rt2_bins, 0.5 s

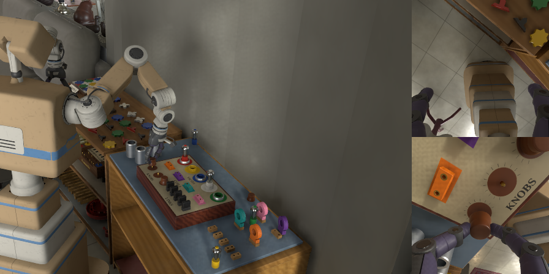R 237 -444 115, 6 22 -97, -95 32 1, 20, tips 0 -19 145, 0 18 146. L 404 70 255, 0 0 -100, 0 -100 0, 126, tips 0 75 146, 0 -74 147. Base. Camera -1322 -980 1079, 87 18 -46, 23 -97 6

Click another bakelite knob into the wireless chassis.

0 128 129 106 128 128 128 244 128 128 128 128 128 128 128 128 128 128 128 128 0 128 128 128 128 128 128 128 128 128
